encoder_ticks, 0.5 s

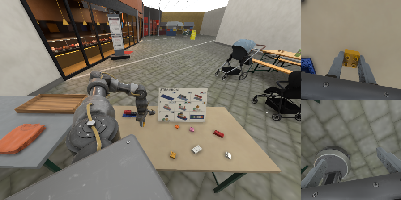R joints 106 52 -121 106 -70 5 142, 486 -399 162, 0 0 -100, 0 -100 0, 110. L joints 87 83 -110 108 -67 -7 58, 343 552 75, 0 -1 -100, -83 -56 0, 31. Torso joints 752. Base. Head 56 36. Camera 98 74 694, 45 67 -59, 83 -55 0
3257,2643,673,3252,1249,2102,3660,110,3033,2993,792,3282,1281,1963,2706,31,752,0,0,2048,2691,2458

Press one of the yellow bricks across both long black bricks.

3257,2642,673,3251,1249,2103,3660,110,3028,3016,836,2978,1253,2078,2530,22,752,0,0,2048,2690,2458
